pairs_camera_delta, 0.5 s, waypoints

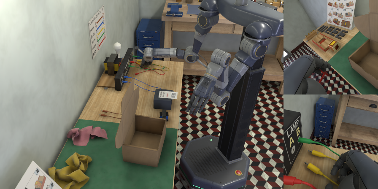R 4 -227 2225, -38 65 66, 39 -53 75, 9, tips 17 30 106, 17 65 108, 7 44 74, -10 40 66, -21 39 60. L 242 42 1302, -17 74 65, 50 -50 70, 96, tips 15 12 123, 21 -106 124, 4 -106 125, -13 -107 122, -28 -104 102. Base. Camera 1089, -1 -82 -57

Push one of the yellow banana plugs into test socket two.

R: position x=+0 y=+3 z=+3 rotation rx=+0.0 ry=+0.0 rz=-0.1 grip=-7 thumb thumb_x=+0 thumb_y=+5 thumb_z=+0 index index_x=+1 index_y=-5 index_z=+0 middle middle_x=+0 middle_y=+1 middle_z=-1 ring ring_x=+0 ring_y=+0 ring_z=+0 little little_x=+0 little_y=+0 little_z=+0 | L: position x=+0 y=+0 z=+0 rotation rx=-0.4 ry=-0.1 rz=+0.2
